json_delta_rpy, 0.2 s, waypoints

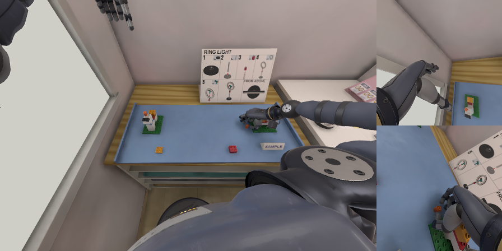R 367 -491 873, 0 0 -100, 93 37 0, 15, tips 17 26 106, 17 68 108, 7 43 74, -10 40 66, -21 39 60. L 649 -46 1311, 0 0 -100, -98 -18 0, 96, tips 15 12 123, 21 -106 124, 4 -106 125, -13 -107 122, -28 -104 102. Head -24 53. Camera 118 -30 1427, 55 -24 -80, -40 -92 0

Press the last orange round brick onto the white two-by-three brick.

{"right": {"position": {"x": -0.7, "y": 0.5, "z": -4.8}, "rotation": {"roll": -0.1, "pitch": 0.0, "yaw": 0.0}, "thumb": {"thumb_x": -0.8, "thumb_y": -0.6, "thumb_z": 0.2}, "index": {"index_x": 0.5, "index_y": 0.5, "index_z": 0.0}, "middle": {"middle_x": 0.0, "middle_y": 0.4, "middle_z": -0.5}, "ring": {"ring_x": 0.0, "ring_y": 0.1, "ring_z": 0.0}, "little": {"little_x": 0.2, "little_y": -0.1, "little_z": 0.0}}, "left": {"position": {"x": 0.0, "y": 0.4, "z": -0.1}}}
